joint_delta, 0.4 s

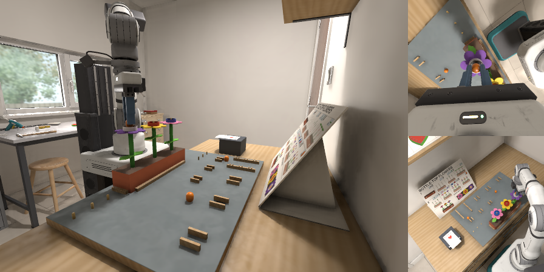R joints 44 2 114 0 64 -103, 351 -275 214, 0 0 -100, -86 52 0, 19. Torso joints 397. Camera 748 -665 281, -39 90 -21, 91 40 2

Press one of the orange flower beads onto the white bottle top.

R499505509500486500491
